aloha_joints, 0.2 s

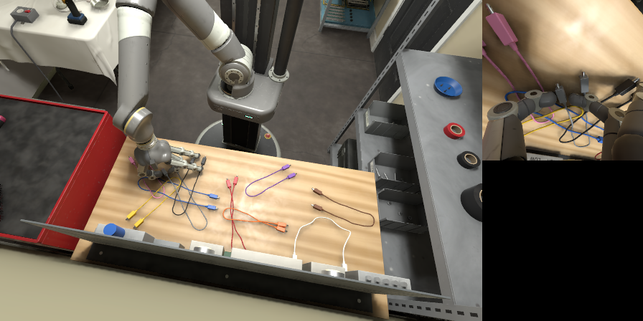R joints 79 32 67 122 -42 51 -134, 493 -128 856, 11 14 -98, -58 81 5, 20, tips 0 -23 158, 30 127 155, 0 20 160, -30 125 157. Torso joints 644. Base. Camera 760 216 1666, -45 -11 -89, -30 95 3
[1.374, 0.552, 1.167, 2.134, -0.736, 0.885, -2.339, 0.13, 0.000, -0.023, 0.158, 0.030, 0.127, 0.155, 0.000, 0.020, 0.160, -0.030, 0.125, 0.157, 0.644, 0.000, 0.000, 0.000]

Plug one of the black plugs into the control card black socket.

[1.373, 0.552, 1.165, 2.137, -0.738, 0.878, -2.337, 0.13, 0.000, -0.023, 0.157, 0.030, 0.125, 0.157, 0.000, 0.021, 0.159, -0.030, 0.125, 0.157, 0.644, 0.000, 0.000, 0.000]
